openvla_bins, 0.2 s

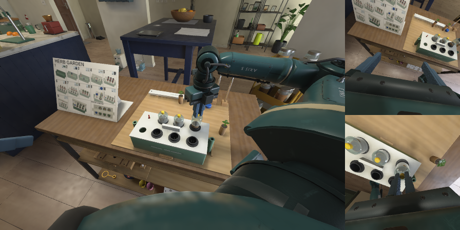R 101 -7 512, 0 73 69, 91 -28 30, 13. L -352 45 262, 13 3 99, 99 11 -13, 110. Base. Head -35 44. Camera 533, 0 -72 -69

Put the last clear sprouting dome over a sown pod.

128 136 135 128 128 128 0 128 128 128 128 128 128 255 128 128 128 128 128
